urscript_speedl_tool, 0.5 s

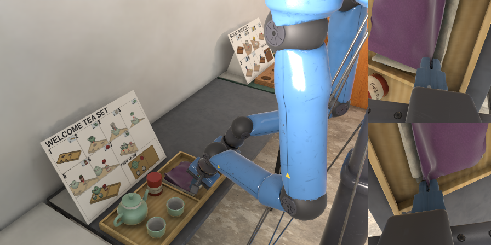R 111 823 995, -38 90 20, -75 -43 51, 3. L 41 824 889, -26 90 36, 75 42 -51, 3. Base. Camera 863, 0 54 84, 100 -1 0

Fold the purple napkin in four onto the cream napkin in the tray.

speedl(in_tool([0.000, 0.000, 0.000, 0.00, 0.00, 0.00]), a=5) # right
rq_move(191) # right
speedl(in_tool([0.000, 0.000, 0.000, 0.00, 0.00, 0.00]), a=5) # left
rq_move(191) # left
set_base([0.000, 0.000, 0.000])
